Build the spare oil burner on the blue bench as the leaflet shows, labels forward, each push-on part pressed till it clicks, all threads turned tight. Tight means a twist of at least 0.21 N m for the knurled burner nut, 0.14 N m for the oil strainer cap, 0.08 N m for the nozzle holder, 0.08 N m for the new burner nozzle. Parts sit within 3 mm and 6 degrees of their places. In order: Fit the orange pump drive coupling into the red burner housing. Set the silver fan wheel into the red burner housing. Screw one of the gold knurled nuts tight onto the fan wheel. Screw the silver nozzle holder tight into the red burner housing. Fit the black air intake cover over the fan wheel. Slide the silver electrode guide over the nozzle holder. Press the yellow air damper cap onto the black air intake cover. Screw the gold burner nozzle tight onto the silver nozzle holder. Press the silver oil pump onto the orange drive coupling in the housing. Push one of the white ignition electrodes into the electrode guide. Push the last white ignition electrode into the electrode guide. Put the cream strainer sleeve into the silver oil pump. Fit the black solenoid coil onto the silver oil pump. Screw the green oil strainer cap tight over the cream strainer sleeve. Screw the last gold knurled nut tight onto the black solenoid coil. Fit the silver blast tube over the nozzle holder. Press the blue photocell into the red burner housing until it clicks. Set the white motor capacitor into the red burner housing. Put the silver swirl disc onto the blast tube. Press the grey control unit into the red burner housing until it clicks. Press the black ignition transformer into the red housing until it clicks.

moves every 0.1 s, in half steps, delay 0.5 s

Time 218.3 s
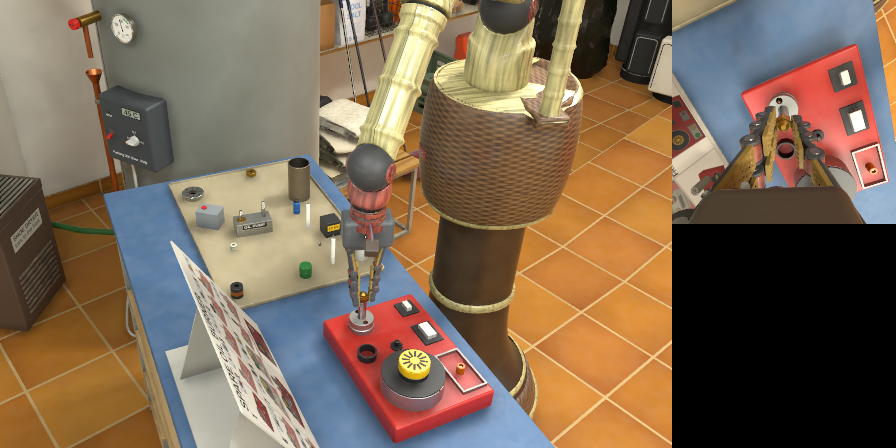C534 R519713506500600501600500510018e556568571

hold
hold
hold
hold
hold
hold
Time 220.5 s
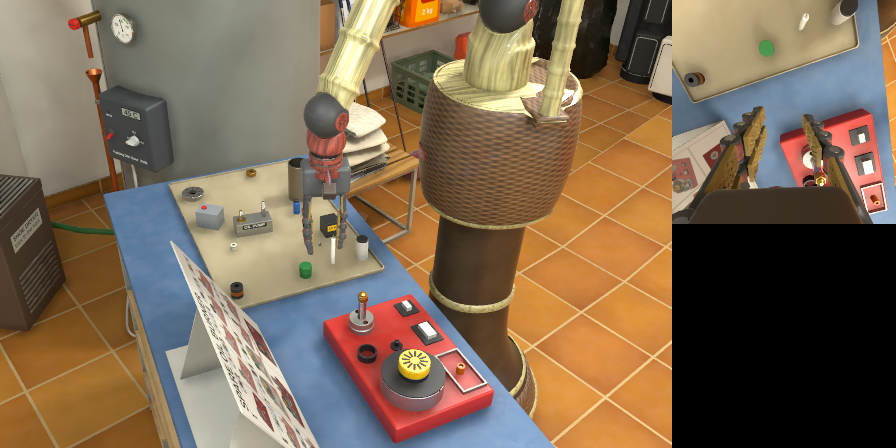C534 R497704537500600500599500516051e546555588

R439508596502494501500
R442510595501494503500
R442512595501492503500
R440512594501492503500
R440514594502494501500
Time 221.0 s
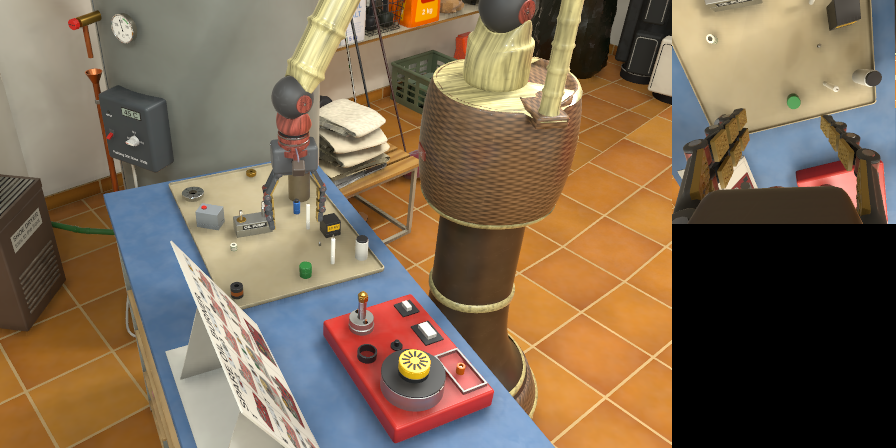C534 R481706561501600500597499522096e535555600

R441518592502494501500
R449522585
R455524570499496502500
R472526545
R488526523
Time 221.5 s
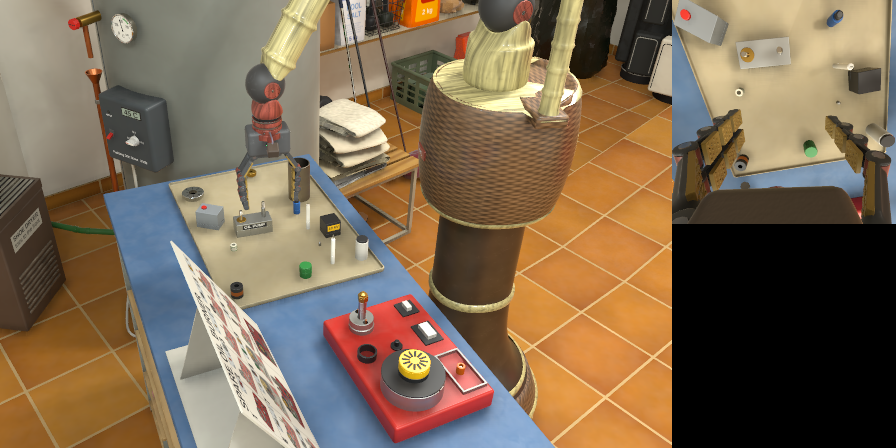C534 R465710585500600500596500528102e525557613

R499516508
hold
hold
hold
R501516503
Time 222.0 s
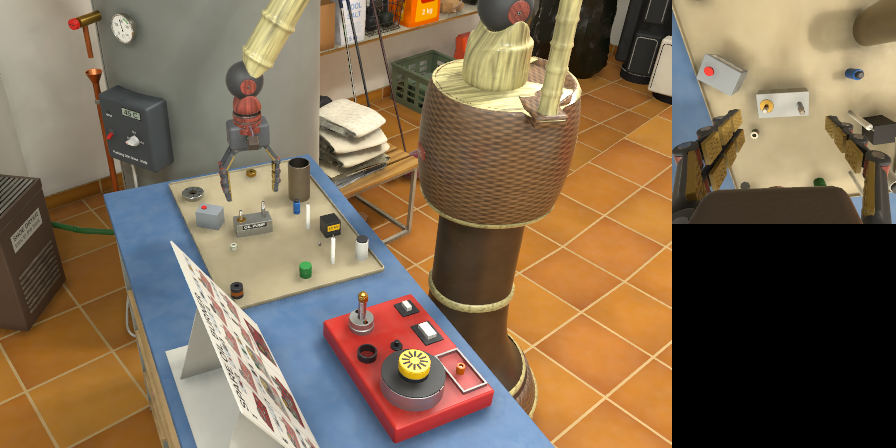C534 R454717601501600499595499531102e516564623

R502536501
R504550502
R500550500
R503552503
R503548503
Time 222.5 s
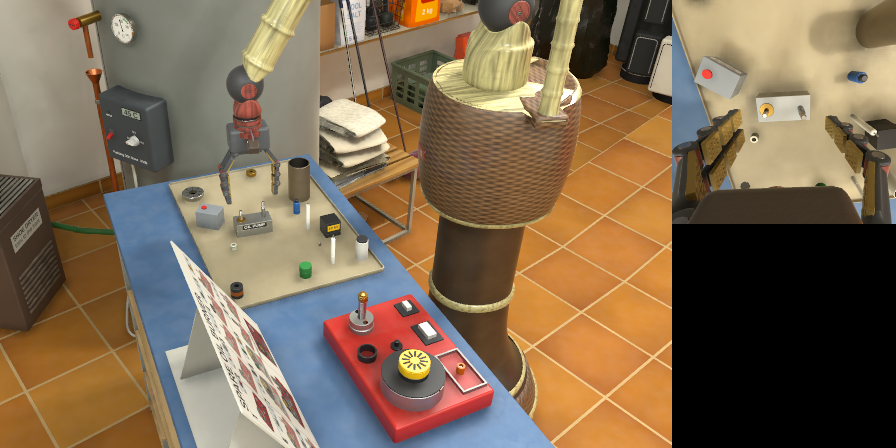C534 R453718602500600500595500531102e515565623

R503538503
R504528502
R502512501
hold
R501496503
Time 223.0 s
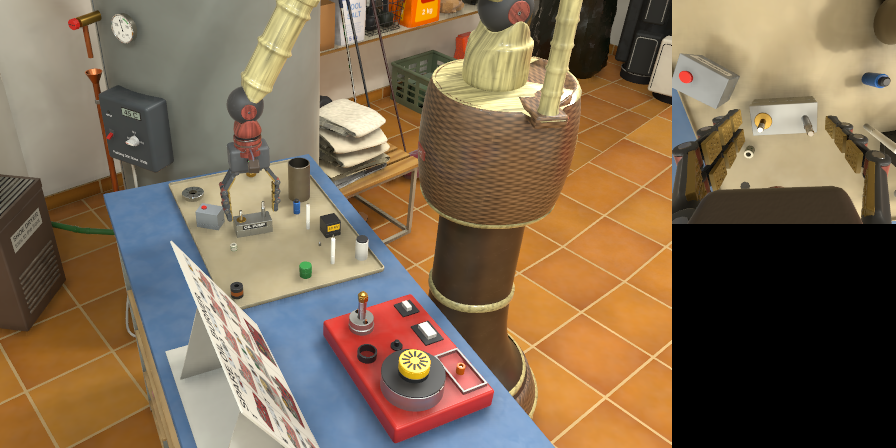C534 R453732601501600500595499531102e511575621

R501496503500500500476
hold
hold
hold
hold
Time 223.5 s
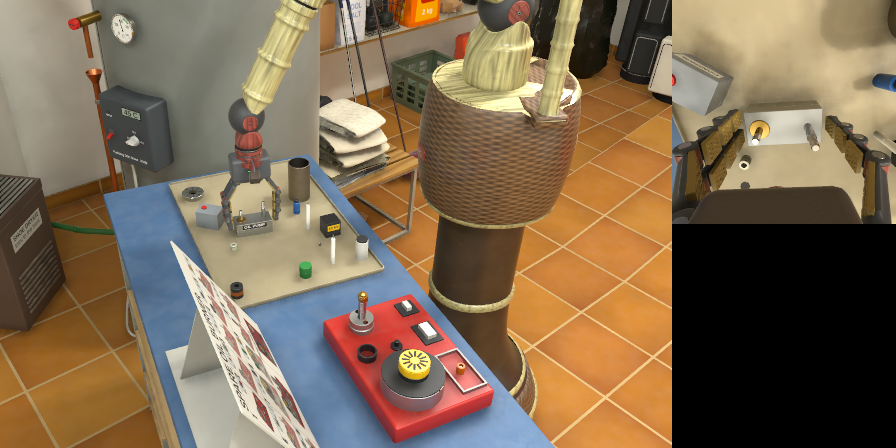C534 R453737601500600500595500531102e509580621

hold
hold
hold
hold
hold
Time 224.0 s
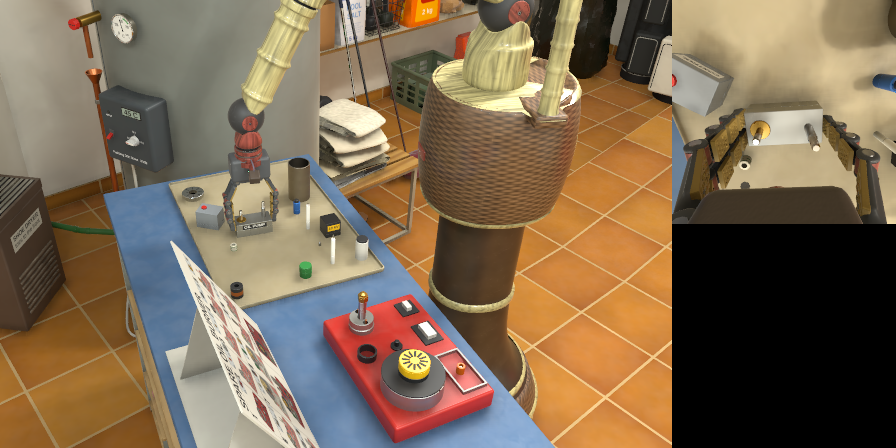C534 R453737601500600500595499531090e509580621

hold
hold
R504476502
R505456498500498500500
R517438481499494502500
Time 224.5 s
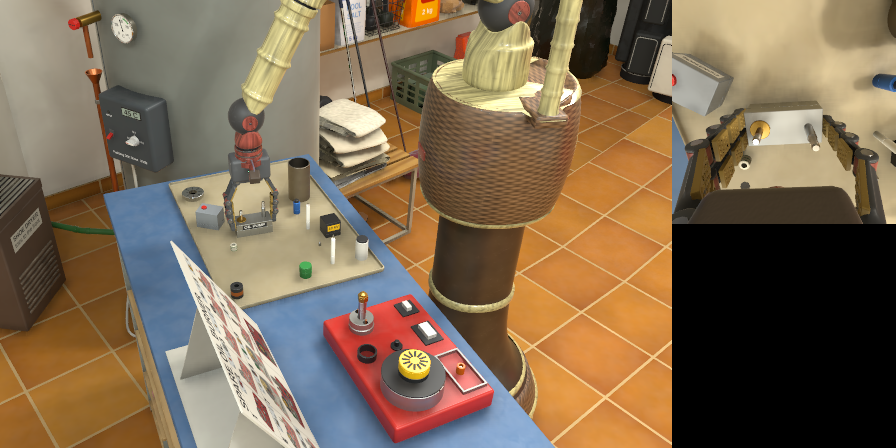C534 R453737601501600500595499531089e509580621

R536432461500488500500
R557436442500480500500
R566442428500474500500
R571452421501470498500
R569456421501468498500
R571458421501466498500
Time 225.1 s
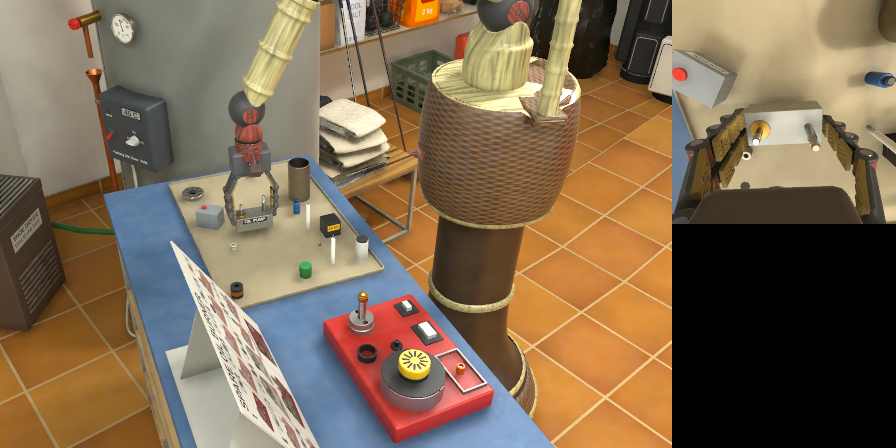C534 R454731600500600500594500533089e512574620

R572460422498466499500
R573460420498466499500
R573462420498466499500
R573462420501466498500
R574464419499466497500
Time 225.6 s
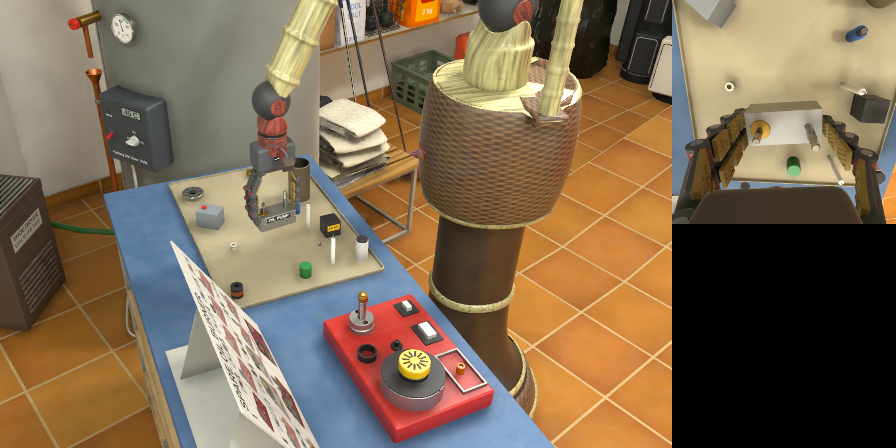C534 R470718582500600501585500553089e524562610

R572464418498466499500
R572466418498468499500
R574466419500468500500
R576470419500466500500
R574470419498466499500
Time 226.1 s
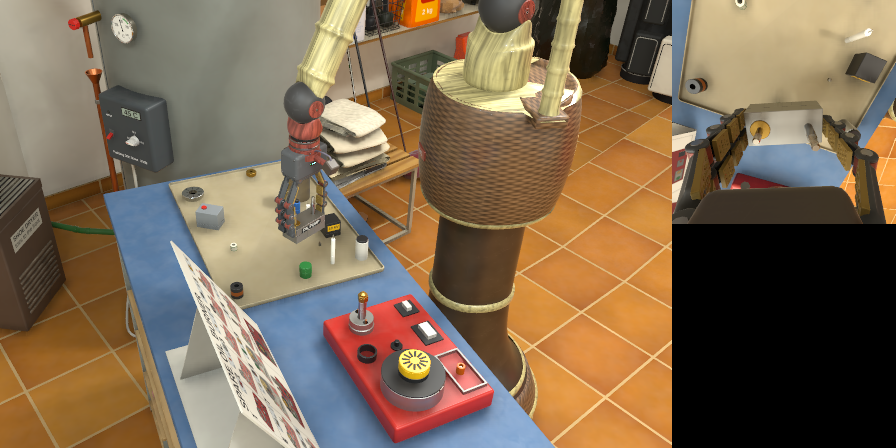C534 R489710562499600501565500576089e537554600

R574470419499466497500
R573470416498466499500
R573474416498466499500
R575478417498466499500
R575478417498468499500
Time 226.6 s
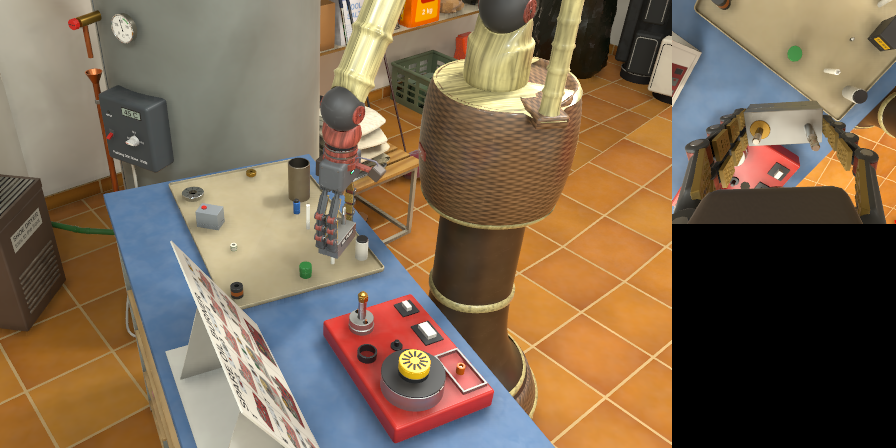C534 R507703540499600501540499592089e551550591

R575478417498468499500
R577482417498466499500
R577486417498466499500
R575490417498466499500
R575496417500468500500
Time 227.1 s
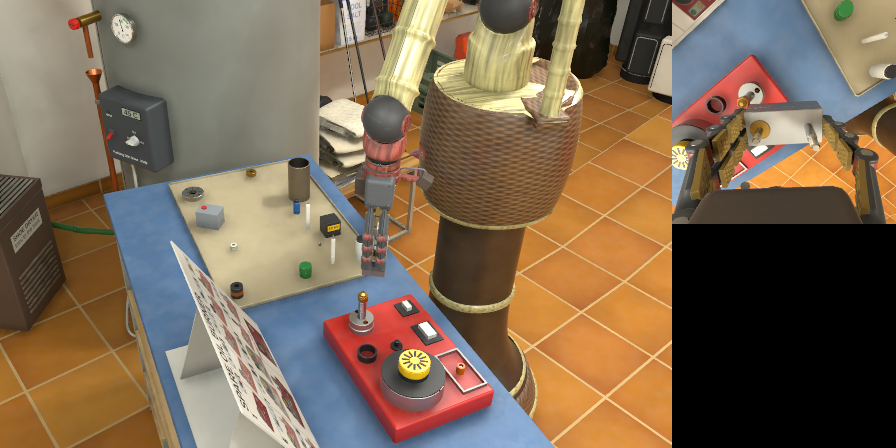C534 R526697519499600501511499599089e562550582

R574504419498468499500
R572516422498470499500
R566530428498474499500
R548548449498482499500
R530564471498490499500
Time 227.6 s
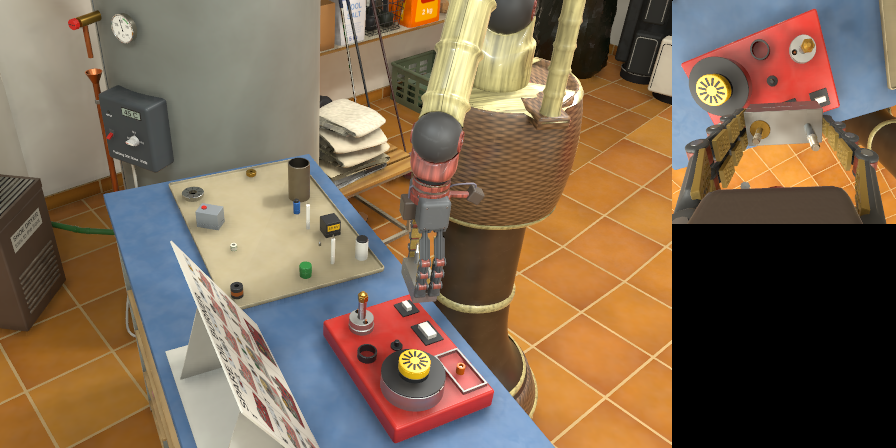C534 R546695497500600501481499598089e573554572

R512576492
R504576500
R500562504
R500542504
R500516504
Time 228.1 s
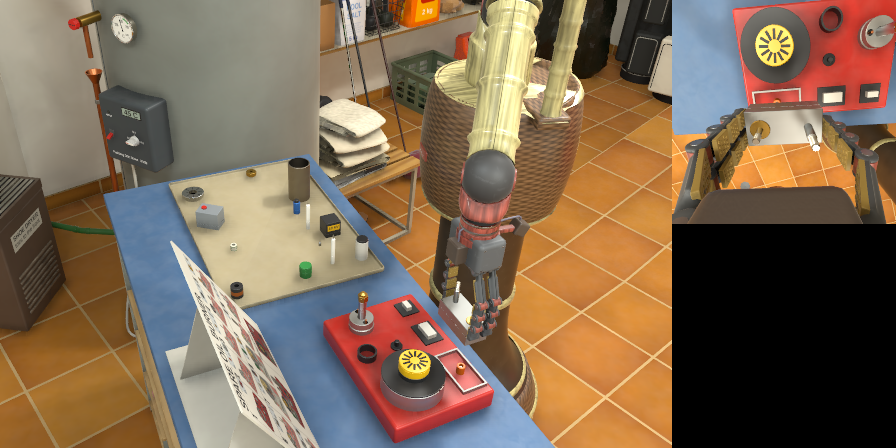C534 R562702478500600501458499591089e581567560

hold
R501492503
hold
hold
hold
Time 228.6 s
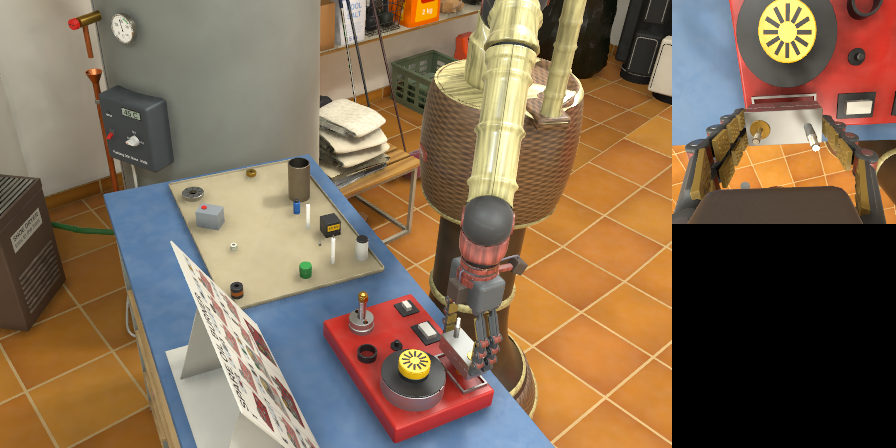C534 R564720476500600501457499590089e581580554

R501508503
R501520503
R502528505
R501522503
R501510503
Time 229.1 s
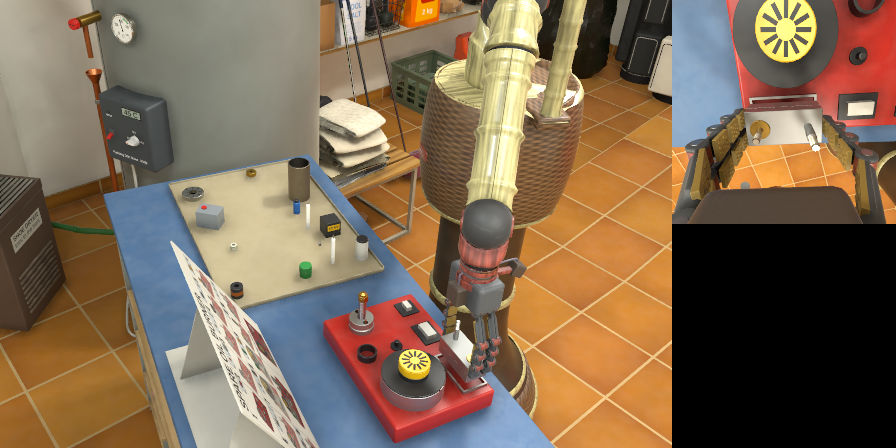C534 R564721477500600500457500590089e581580554

hold
hold
R500508504
R500516504
R502524505
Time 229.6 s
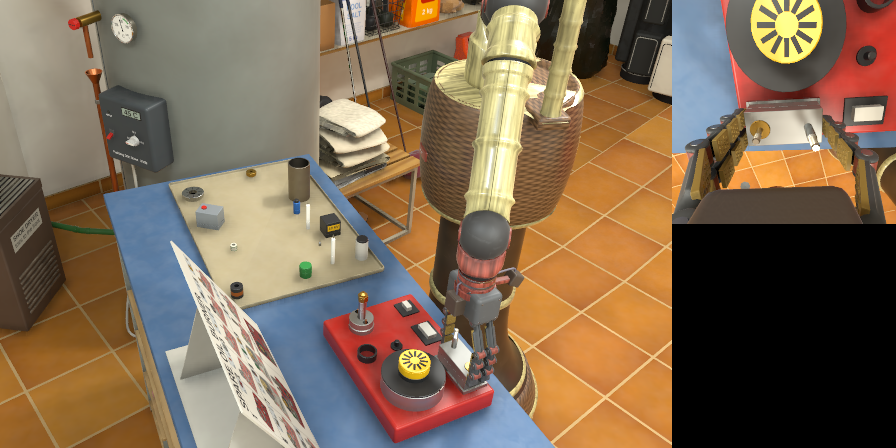C534 R564726477500600501457499590089e581585553

R503532503
hold
R502532505
hold
hold
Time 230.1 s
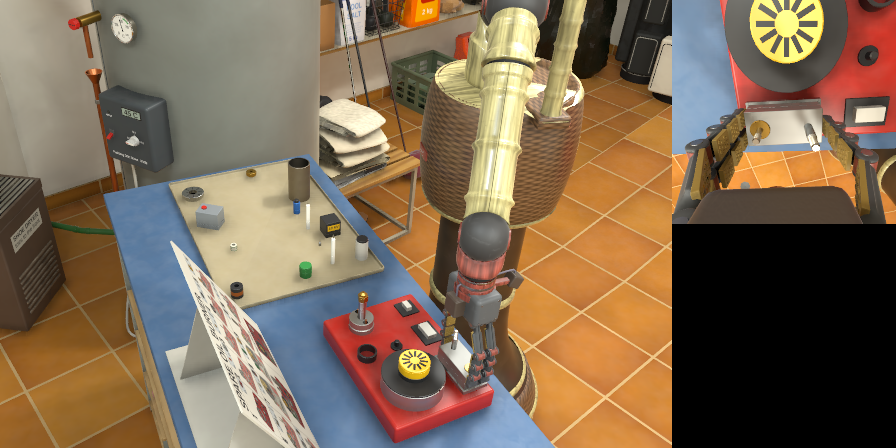C534 R564727477500600500457500590089e581586552

R500518504
R500506504
R500498504
R500490504
R500488504
hold
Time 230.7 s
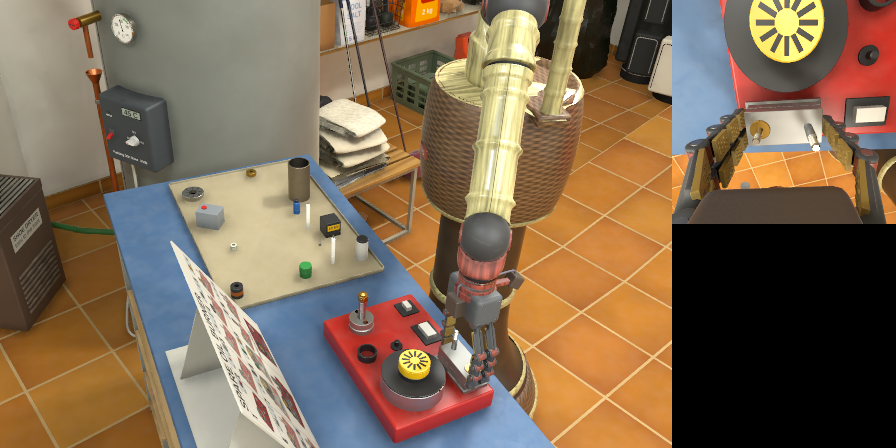C534 R564727477499600500457499590089e581587552

hold
R501490503500500500510
R501490503500500500508
hold
hold
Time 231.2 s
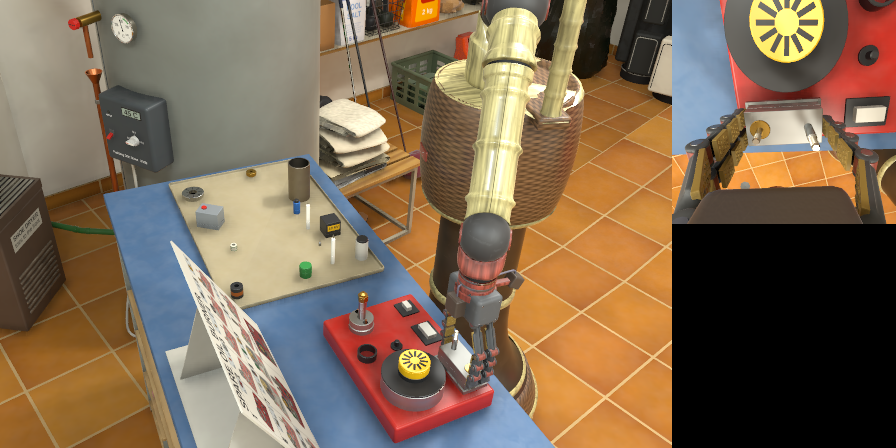C534 R564727477500600500457499590089e581585553

hold
hold
hold
hold
hold
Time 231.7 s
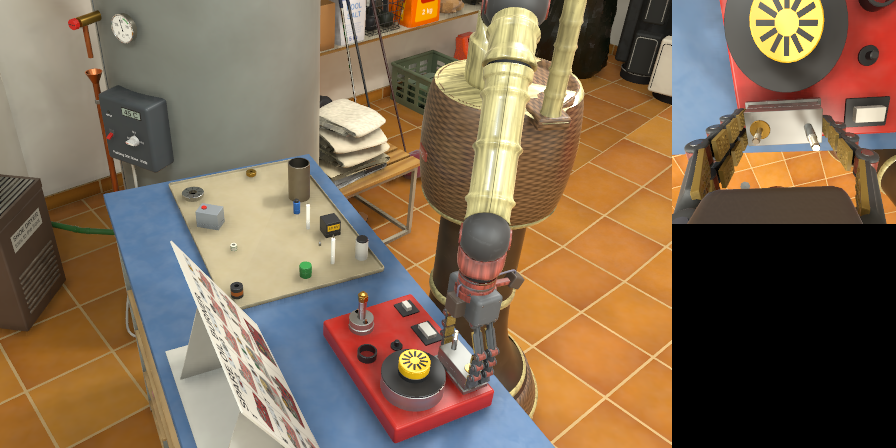C534 R564727476499600500457500590091e581584553

hold
R502476505
R501456503
R502440501
R501438503
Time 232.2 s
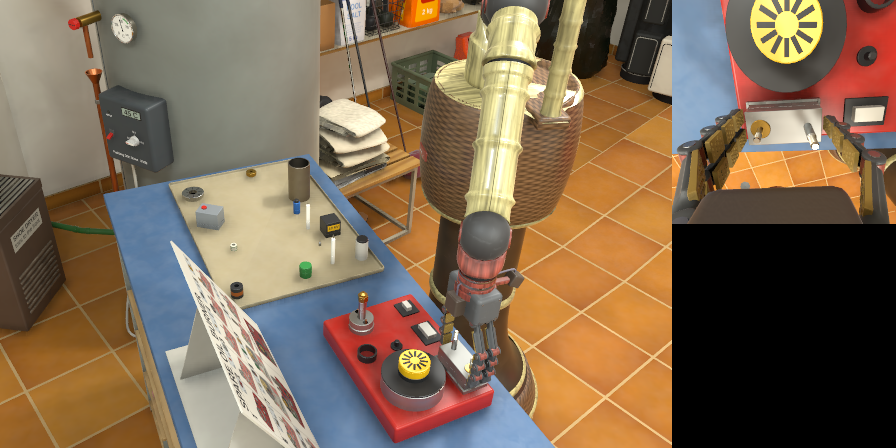C534 R564726476500600500457499590097e581585553

R501438503
R499442506
R488452523
R474462545501498498500
R457472571501496498500
